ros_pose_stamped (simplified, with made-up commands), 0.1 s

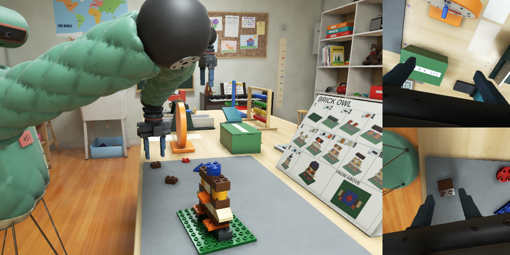R 547 7 58, 0 0 -100, 98 20 0, 46. L 824 253 294, 0 0 -100, 0 100 0, 110. Camera 446 -894 358, 25 94 -22, 97 -26 -1
right_pose: {position: {x: 0.5465, y: 0.0067, z: 0.0584}, orientation: {x: -0.633, y: -0.774, z: -0.001, w: 0.001}}
right_gripper: {position: 0.0461}
left_pose: {position: {x: 0.8236, y: 0.2526, z: 0.2943}, orientation: {x: 0.000, y: -1.000, z: 0.000, w: 0.001}}
left_gripper: {position: 0.1100}

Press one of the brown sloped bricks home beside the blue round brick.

right_pose: {position: {x: 0.5465, y: 0.0070, z: 0.0492}, orientation: {x: -0.633, y: -0.774, z: -0.001, w: 0.001}}
left_pose: {position: {x: 0.8237, y: 0.2527, z: 0.2942}, orientation: {x: 0.000, y: -1.000, z: 0.000, w: 0.001}}
